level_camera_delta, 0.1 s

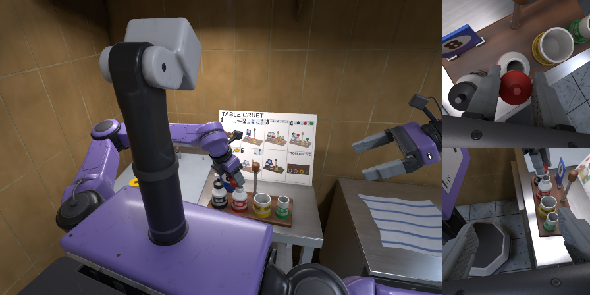R 321 307 476, -81 53 25, 24 -11 97, 94. L 35 495 668, 34 91 25, 59 0 -81, 37. Base. Camera 648, -2 48 87, 100 3 0

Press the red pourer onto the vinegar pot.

R500500500 L503502502500500500490 B500500500
